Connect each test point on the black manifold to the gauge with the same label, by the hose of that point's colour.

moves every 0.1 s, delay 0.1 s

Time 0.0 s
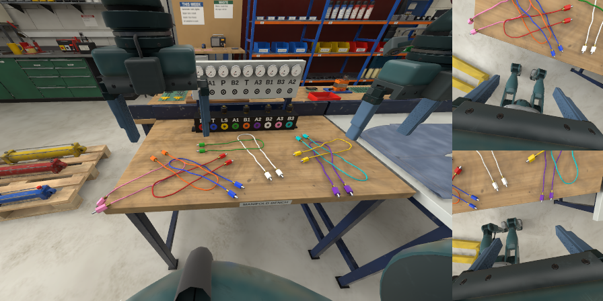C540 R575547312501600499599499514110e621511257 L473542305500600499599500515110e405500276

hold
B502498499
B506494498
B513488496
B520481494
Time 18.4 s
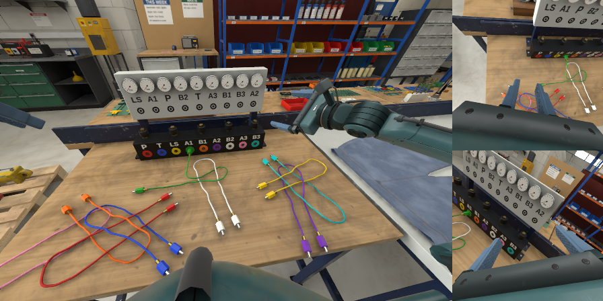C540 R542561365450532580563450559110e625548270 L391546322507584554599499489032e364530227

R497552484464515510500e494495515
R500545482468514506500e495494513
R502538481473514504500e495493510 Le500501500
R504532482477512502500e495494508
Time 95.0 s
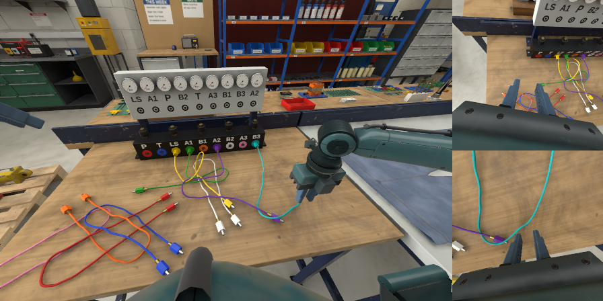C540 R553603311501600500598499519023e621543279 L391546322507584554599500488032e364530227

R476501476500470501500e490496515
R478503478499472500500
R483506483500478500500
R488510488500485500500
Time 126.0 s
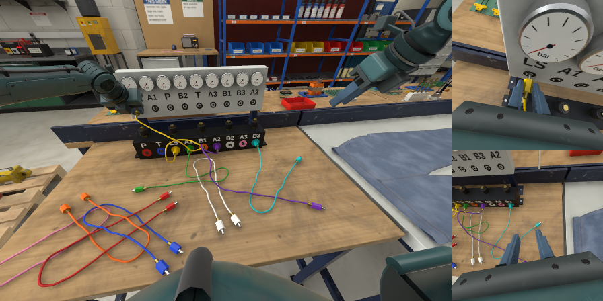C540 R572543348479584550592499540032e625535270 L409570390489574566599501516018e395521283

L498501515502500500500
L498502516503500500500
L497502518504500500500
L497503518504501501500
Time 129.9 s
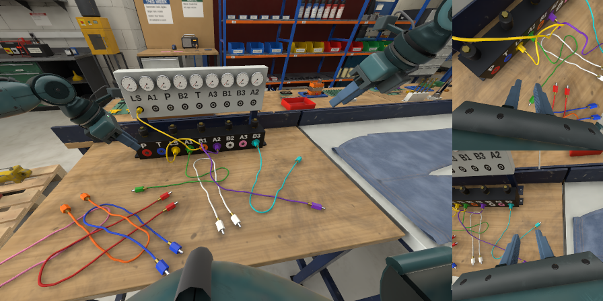C540 R572543348479584550592499540032e625535270 L424581344535590526558501419026e374528262

L498536468497524505500
L498537478498517504500
L499537488499509502500
L500533496e501508504
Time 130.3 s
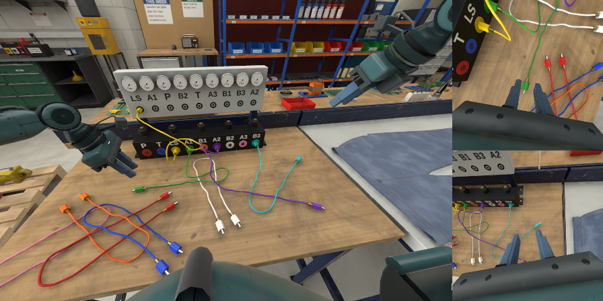C540 R572543348479584550592499540032e625535270 L423596331534594509527500404026e371534259

L500524500
L500513501
L500506500
hold
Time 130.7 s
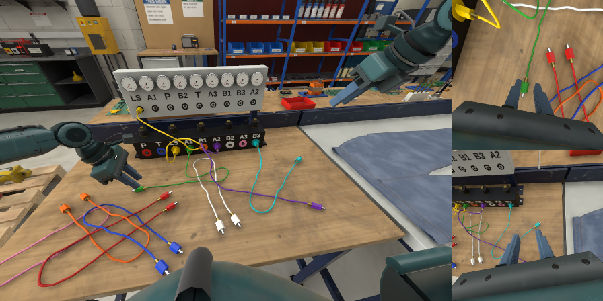C540 R572543348479584550592499540032e624535270 L423606330534594508524500403026e372537260

hold
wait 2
L498502501
L497506501500500501500
L495511501
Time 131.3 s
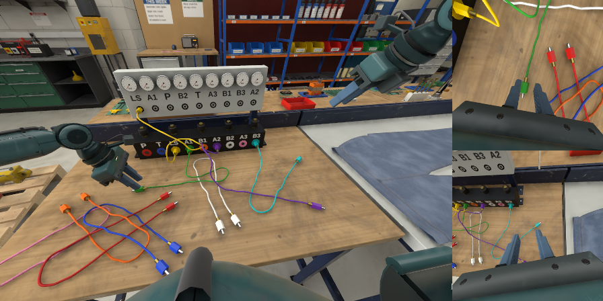C540 R572543348479584550592499540032e624535270 L423608330534594508524500403026e372538260

L495514501
L496516500
L498516500
L499513500
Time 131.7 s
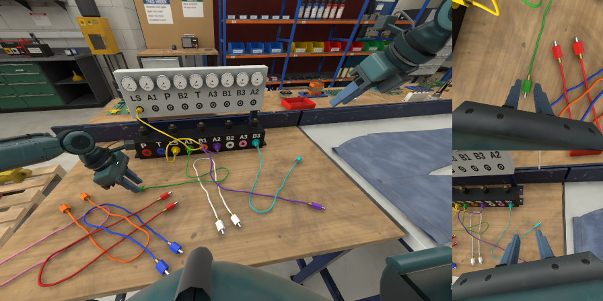C540 R572543348479584550592499540032e625535270 L421613330533594508524500403026e372539260

L500508500
L500503500
L500501500
L500500500500500500474
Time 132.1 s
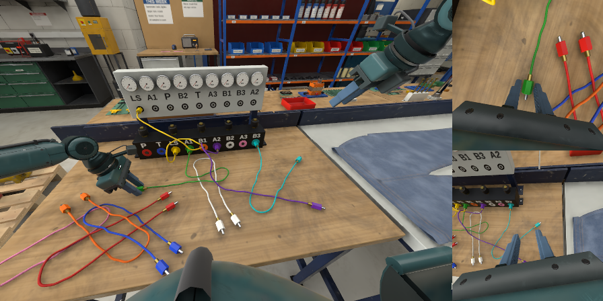C540 R572543348479584550592499540032e625535270 L421616330533594508524500403026e372541261

L500500500
hold
hold
hold
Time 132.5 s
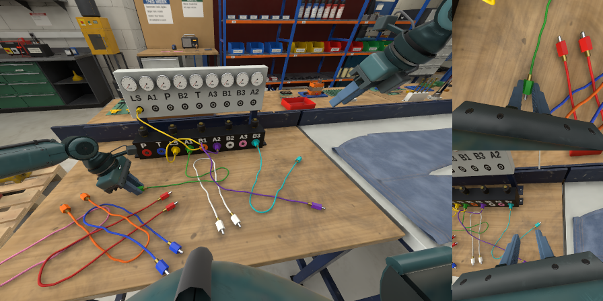C540 R572543348479584550592499540032e625535270 L421616330533594508524500403018e372541261

hold
L500495500
L500488500
L500477500e499490497
L500468500e499487496
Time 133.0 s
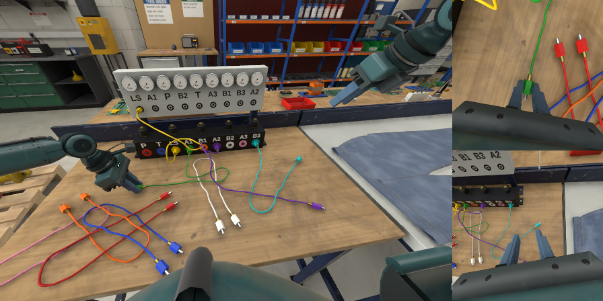C540 R572543348479584550592499540032e625535270 L421613330533594508524500403018e372540260

L501461499500501500500e499485495
L504460496500504500500e500486496
L511465491500510500500
L519477484499517501500
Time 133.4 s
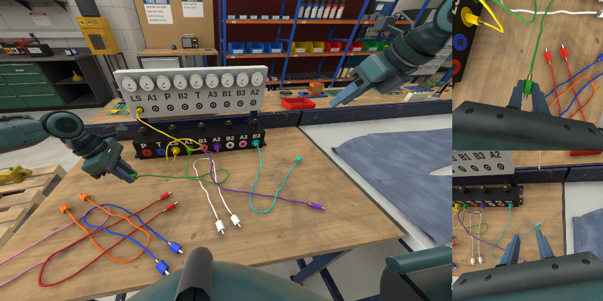C540 R572543348479584550592499540032e625535270 L423596328533594506518500402018e371534258

L527491478499524501500
L532501474500530500500
L534507471500532500500
L534507471500532500500e509499515
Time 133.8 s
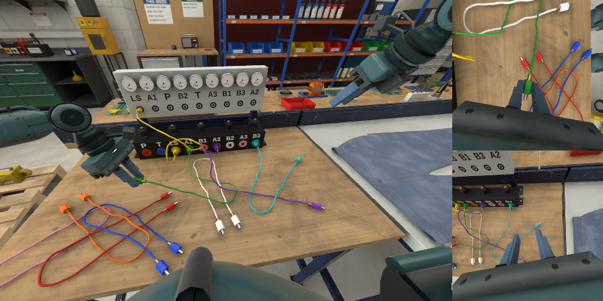C540 R572543348479584550592499540032e625535270 L436595318533594493479500402018e373533262

L533507471500532500500e512496518
L533507471500533500500
L532507472500533500500
L531507473499532500500
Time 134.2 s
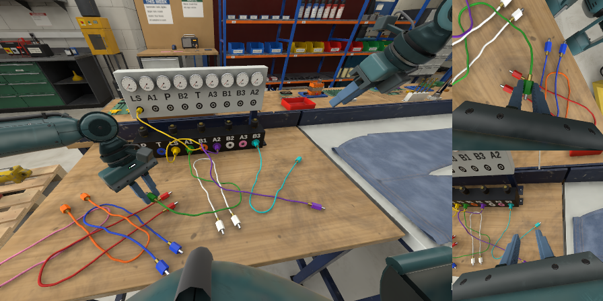C540 R572543348479584550592499540032e625535270 L448597308527594480441500419018e377532268

L530507473499532500500
L529507474500532500500e523499525
L528507475500532500500e525498525
L528506476500532500500e529499526
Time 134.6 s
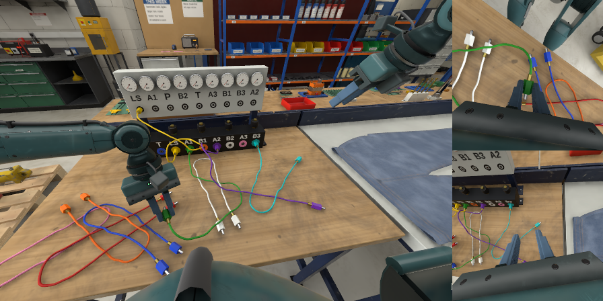C540 R572543348479584550592499540032e625535270 L460600297515594470411499455018e385533278

L528506477500532500500e532501526
L528507478500532500500e536503526
L529507478500532499500e537504524
L528507479500532499500e540504522
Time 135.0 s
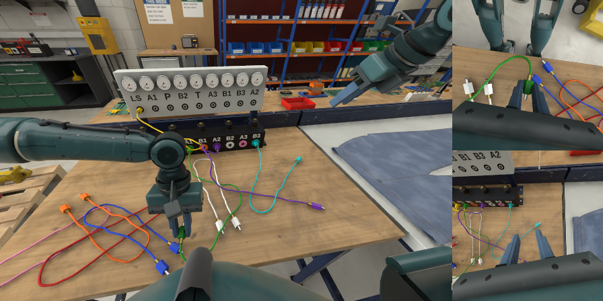C540 R572543348479584550592499540032e625535270 L472603287499594466400499500018e399533289

L527507480500532500500e544503520
L528506481500531500500
L528507482500531500500
L526508484500530500500
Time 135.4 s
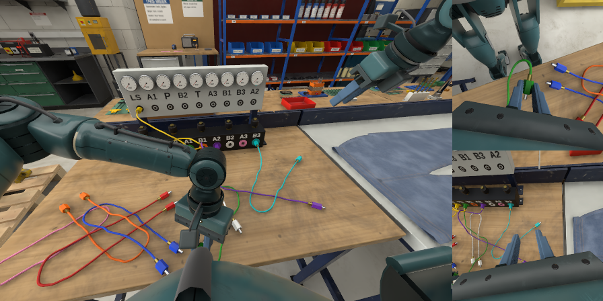C540 R572542348479584550592499540032e624535270 L486605278483594471413500550018e422535299

L520510489500524500500
L512511495500517500500
L499511503500509500500e507502501
L488510510
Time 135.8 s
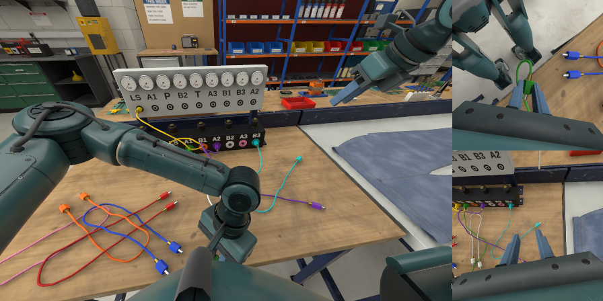C540 R572542348479584550592499540032e624535270 L491609275476594476429500571018e433538301

L481509514500500499500
L479508515
L483508513500500500500
L487508510
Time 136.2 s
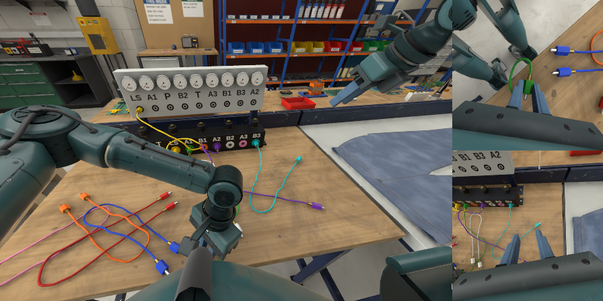C540 R572543348479584550592499540032e625535270 L483614281476594476430500571018e425539300

L493507506
L497505503
L499503501
hold
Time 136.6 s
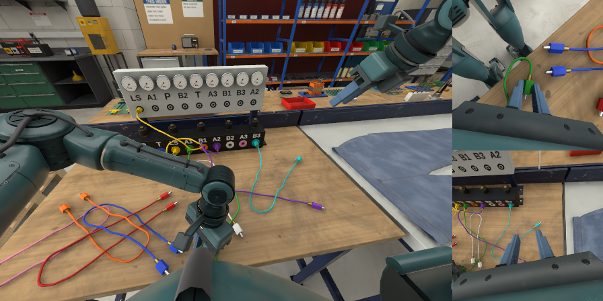C540 R572543348479584550592499540032e624535270 L481616283476594476430500572018e423540300

hold
L499501500500500500514
hold
hold
hold
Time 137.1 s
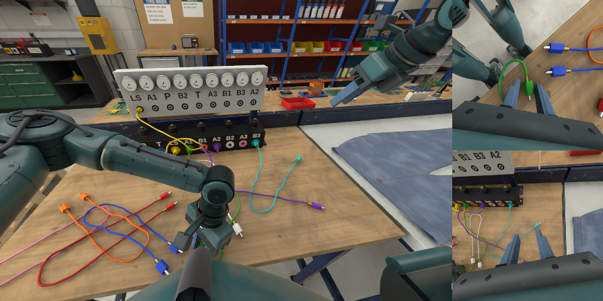C540 R572543348479584550592499540032e624535270 L481616283476594476430500572032e423540300

hold
hold
hold
hold
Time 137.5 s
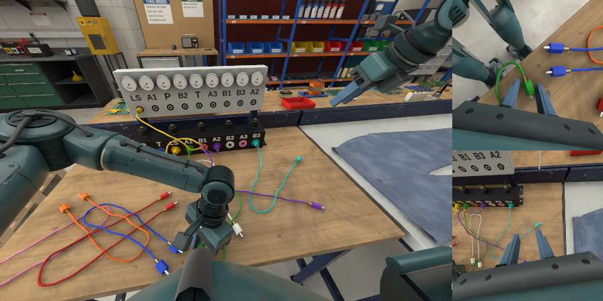C540 R572543348479584550592499540032e624535270 L481616283476594476430500572032e423540300

L500500501500500500468
hold
hold
hold
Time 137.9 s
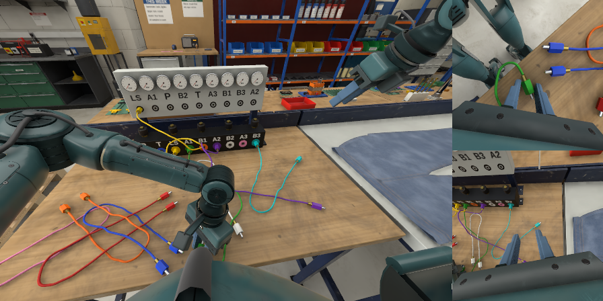C540 R572543348479584550592499540032e624535270 L481616283476594476430500572018e423540300

hold
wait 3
L499498501500498500500
L498496502500494500500
L496495507500485500500
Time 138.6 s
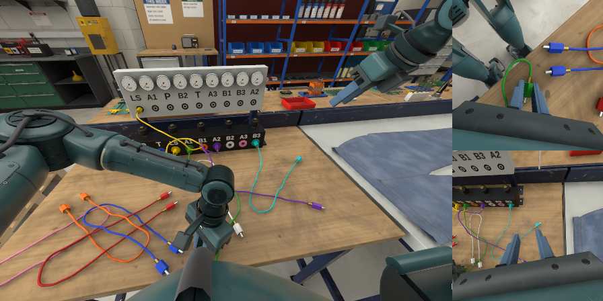C540 R572543348479584550592499540032e624535270 L481615283476594476429500570016e422540299

L494495511500476500500
L492496514500469500500e475497492
L492498515500467500500e477497492
L494499516500466500500e476498491
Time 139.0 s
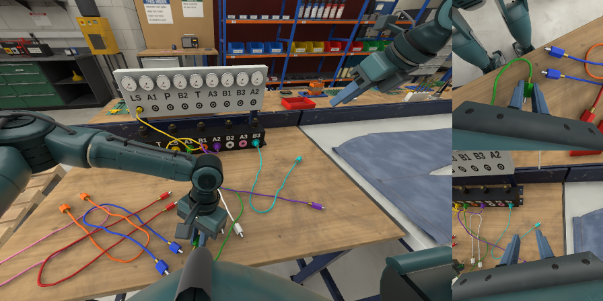C540 R572543348479584550592499540032e624535270 L478614287485594470411500546016e415539297

L496501516500466500500e478500491
L496502516500466500500
L497501516500466500500
L498503515500468500500
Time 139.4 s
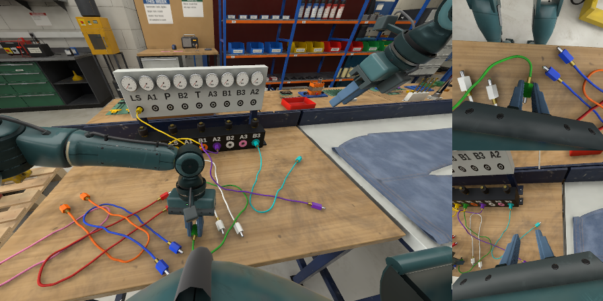C540 R572543348479584550592499540032e624535270 L476614294501594466400500498016e406540294

L499504514500472500500
L499504509500482500500e493499496
L499503504500491500500
L500501502501497500500
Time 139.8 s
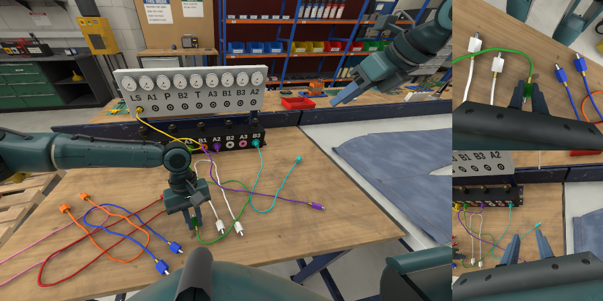C540 R572543348479584550592499540032e625535270 L475616299513594469408500460016e401541291

L500501501
L500500500500500500500
hold
L500500500500500500516
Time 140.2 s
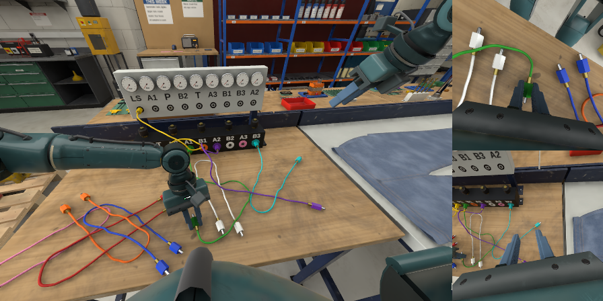C540 R572543348479584550592499540032e625535270 L475616299514594470410500457016e401541291

hold
hold
hold
hold
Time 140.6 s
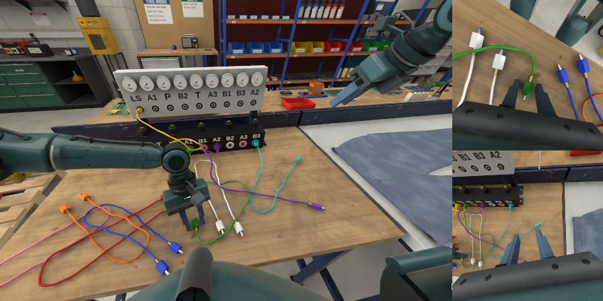C540 R572543348479584550592499540032e625535270 L475616299514594470410500457032e401541291

hold
L500494500500500500494
L500487500
L500478500500499500500
L499473500499497500500
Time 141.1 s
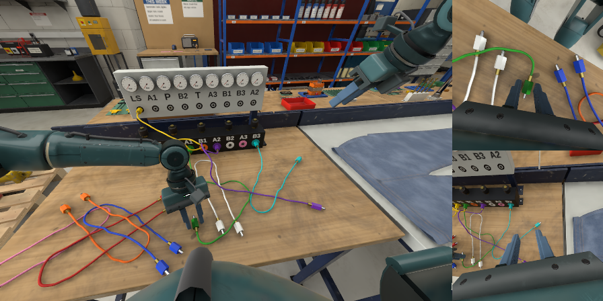C540 R572543348479584550592499540032e625535270 L475613299514594470410500457026e400540290

L497474500498491499500
L495480501497484498500e484490488
L493489502497476497500e481494485
L492495504496470496500e478498482
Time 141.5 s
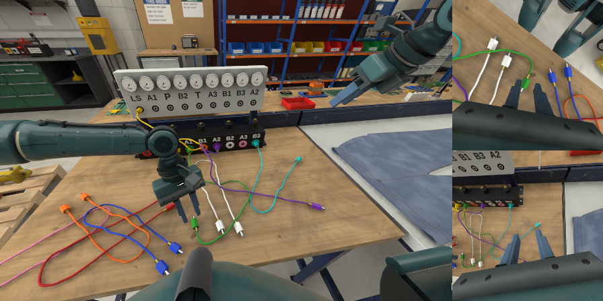C540 R572543348479584550592499540032e625535270 L474603300521593470418500443026e396535287

L491498506495468496500
L490498509496467495500
L489498510497468495500
L488497512498468494500
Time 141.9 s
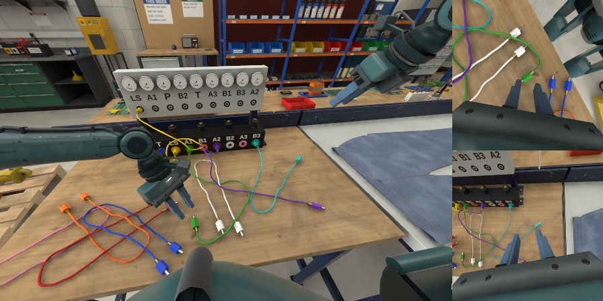C540 R572543348479584550592499540032e625535270 L469602303541590482458500409026e383536276

L487497514498468494500e478500474
L485497517499467494500e481498474
L483497518499467494500
L481497519500467494500
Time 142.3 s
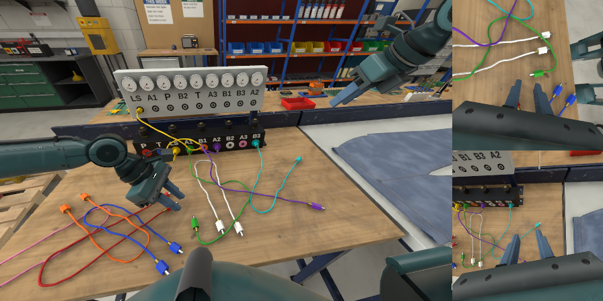C540 R572543348479584550592499540032e625535270 L464601309551586500498501400026e377536268

L478497520501467494500
L476497520501468494500
L475499520502470495500e490500478
L476503518502473496500e492500482
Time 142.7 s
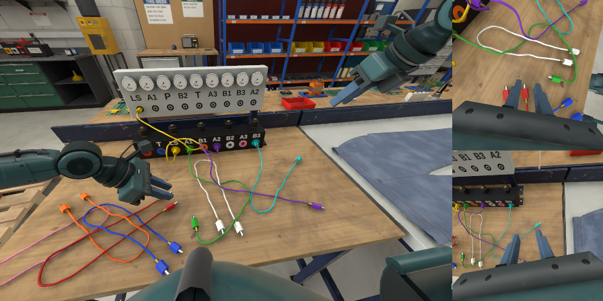C540 R572543348479584550592499540032e624535270 L454600317552581525544500410026e370537257

L482510513501479497500e495502490
L488515508501486497500
L494515504
L497512501500498500500
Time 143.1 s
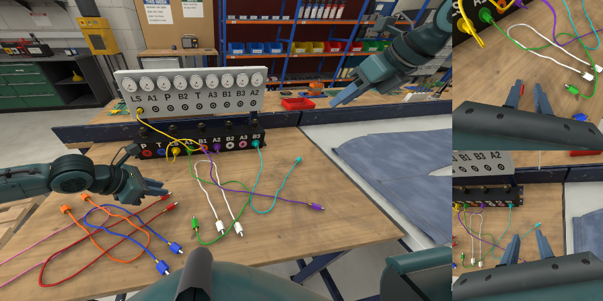C540 R572544348479584550592499540032e625535270 L447605322547578541566500425026e368539252

hold
L500502500
hold
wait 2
L498505502
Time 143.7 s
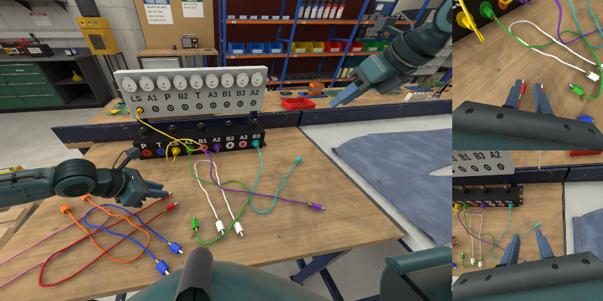C540 R572544348479584550592499540032e625535270 L447607322546579541566500425026e368540252

L495511504
L495518504
L496521503
L498519501
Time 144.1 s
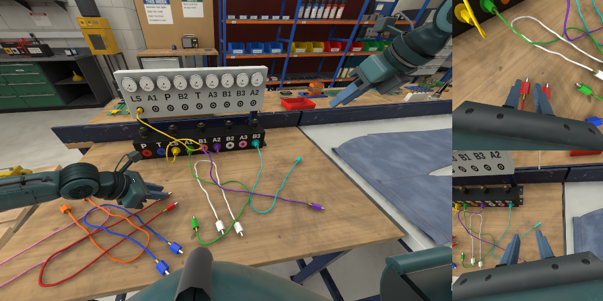C540 R572544348479584550592499540032e625535270 L445612324546579541566500425026e368541253

L499513500
L500506500
hold
hold
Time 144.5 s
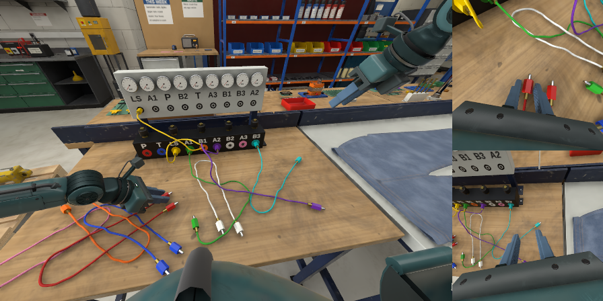C540 R572544348479584550592499540032e625535270 L445617324546579541566500425026e369544255

L500501500500500500474
hold
hold
hold
hold
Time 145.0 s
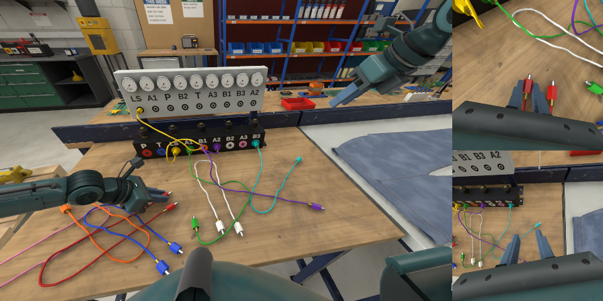C540 R572544348479584550592499540032e625535270 L445617324546579541566501425018e369544254

hold
L501496499
L501489499
L500478501
L498470502500499500500
L495465507500495500500e499485494
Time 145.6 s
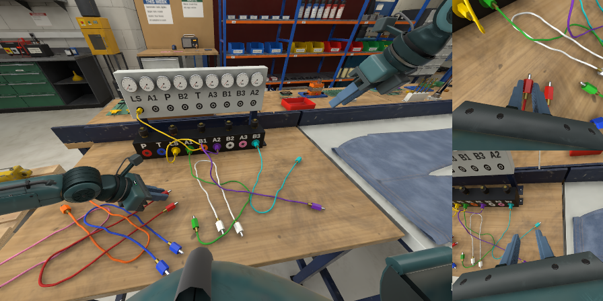C540 R572544348479584550592499540032e625535270 L445612324546579541566500425018e368542253

L490464513500490500500
L482465523500483500500
L475467533500476500500
L470470538501471499500
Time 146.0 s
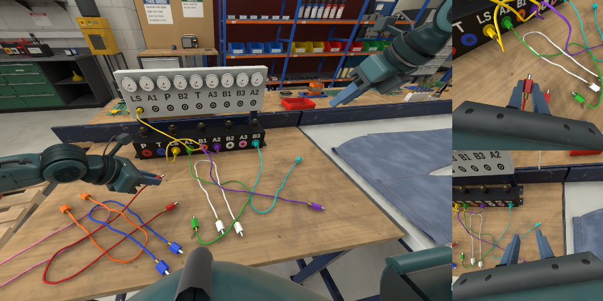C540 R572543348479584550592499540032e625535270 L441597329540579547576500435018e368537251

L467472539501469499500
L465472539501468500500e509484514
L466473537500468500500
L468478534500470500500
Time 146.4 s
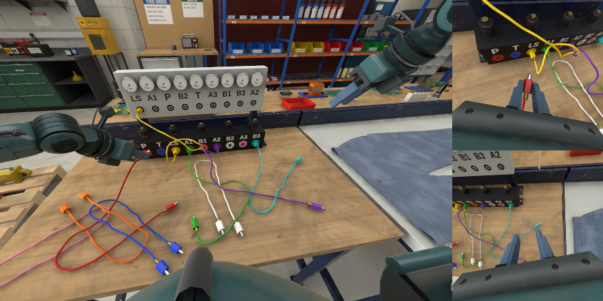C540 R572543348479584550592499540032e625535270 L427585345517578560596500473018e370532255

L471487529501474500500
L478503522501481500500
L486518516500488500500
L493532511e506508513
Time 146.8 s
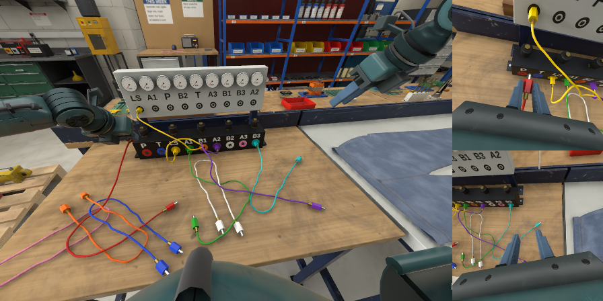C540 R572543348479584550592499540032e624535270 L415581358492578563599500512018e375529264

L498538508e504512511
L500542506500500500500e504515511
L500542506e505517512
L499538506e505517511
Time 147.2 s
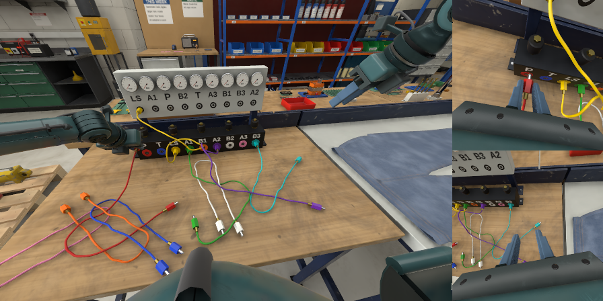C540 R572543348479584550592499540032e625535270 L414595361490578562599500515018e377533267

L499531505e504513508
L500521503
L500511502
L500504501
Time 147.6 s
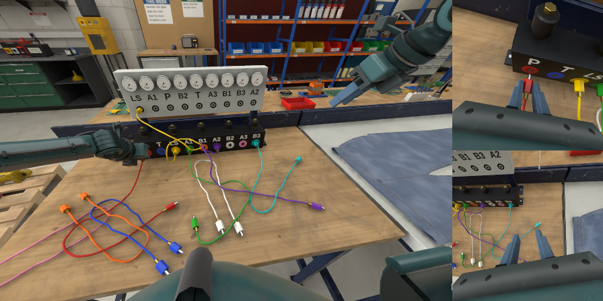C540 R572543348479584550592499540032e625535270 L413608363490578562599500515018e379538271

hold
L500500500500499500500
hold
hold
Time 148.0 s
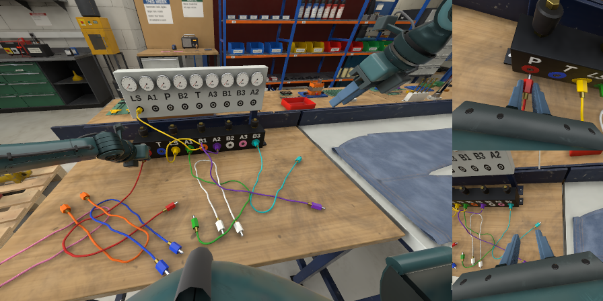C540 R572543348479584550592499540032e625535270 L413609363490578562599500515018e379539271

L500500502
L499500504
L498500508501501500500
L498500510
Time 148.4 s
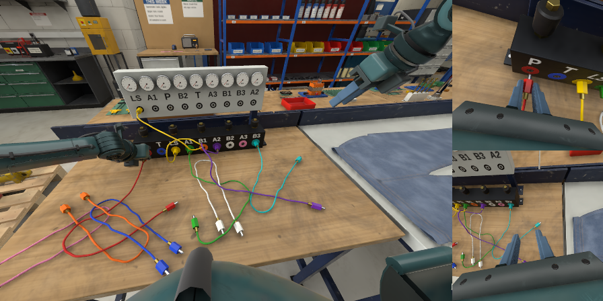C540 R572543348479584550592499540032e625535270 L413609364490578562599500516018e379539272

L498501511
L498500512
L498501514502500500500
L497502515
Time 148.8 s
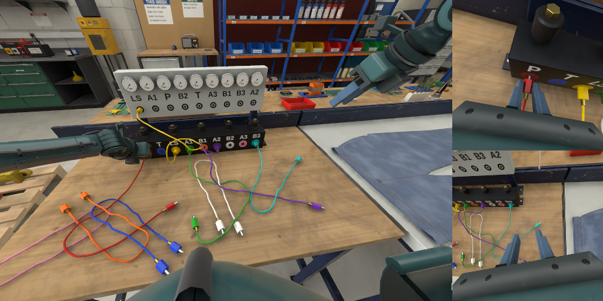C539 R572543348479584550592499540032e624535270 L412609368490577563599500515018e381539274

L497502517503500500500
L497503517
L497503515
L497503515503500500500
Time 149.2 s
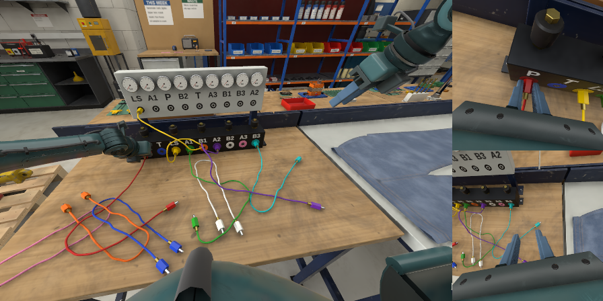C539 R572543348479584550592499540032e624535271 L412609370490577563599500515018e381540276

hold
hold
L498502510
L498501505502500500500
L499500501501500500500
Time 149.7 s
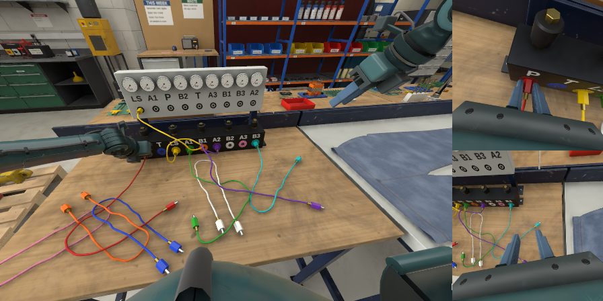C539 R572543348479584550592499540032e624535271 L412609370490577563599500516018e381540275

L500500497500501500500e498496497
L501500496
hold
hold
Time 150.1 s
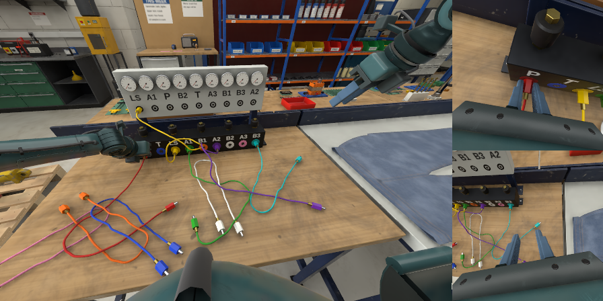C540 R572543348479584550592499540032e625535270 L412609369491577563599500515018e381539274

L501500496499500500514
hold
hold
L499499499
